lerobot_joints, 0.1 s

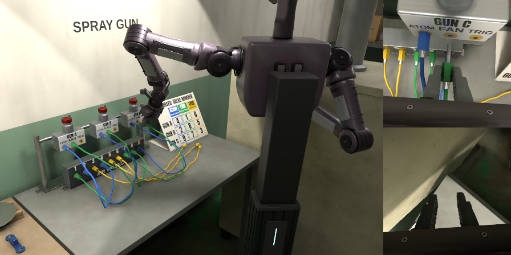R joints -35 12 -11 138 2 -74 111, 354 -173 215, 45 6 -89, -89 12 -44, 28. L joints 1 106 -41 117 -34 -30 151, 376 523 226, 35 36 -86, 71 -71 -1, 16. Torso joints 904. Base. Camera -1105 417 846, 91 -8 -40, -7 -100 3
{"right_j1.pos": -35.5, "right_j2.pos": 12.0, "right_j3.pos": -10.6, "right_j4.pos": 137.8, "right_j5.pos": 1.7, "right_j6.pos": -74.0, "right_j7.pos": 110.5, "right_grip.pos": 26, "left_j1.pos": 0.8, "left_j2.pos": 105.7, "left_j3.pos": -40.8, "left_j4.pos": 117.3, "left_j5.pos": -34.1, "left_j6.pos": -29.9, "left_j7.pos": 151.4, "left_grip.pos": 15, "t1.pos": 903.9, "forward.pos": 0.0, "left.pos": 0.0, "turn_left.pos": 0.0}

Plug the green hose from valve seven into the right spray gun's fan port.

{"right_j1.pos": -35.5, "right_j2.pos": 12.0, "right_j3.pos": -10.7, "right_j4.pos": 137.8, "right_j5.pos": 1.7, "right_j6.pos": -74.0, "right_j7.pos": 110.5, "right_grip.pos": 26, "left_j1.pos": 0.9, "left_j2.pos": 105.5, "left_j3.pos": -40.5, "left_j4.pos": 116.8, "left_j5.pos": -34.4, "left_j6.pos": -29.6, "left_j7.pos": 151.1, "left_grip.pos": 0, "t1.pos": 903.9, "forward.pos": 0.0, "left.pos": -0.1, "turn_left.pos": 0.0}
